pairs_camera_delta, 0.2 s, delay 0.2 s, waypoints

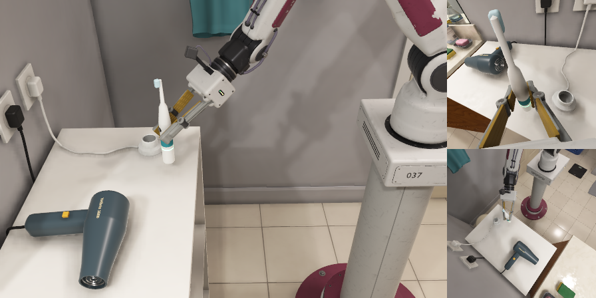R -133 -40 1003, -69 72 2, -51 -51 70, 25. Camera 684, -1 -80 -60

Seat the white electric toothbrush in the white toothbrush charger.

position x=-39 y=-51 z=+35 rotation rx=+1.0 ry=-0.6 rz=-0.4 grip=-25
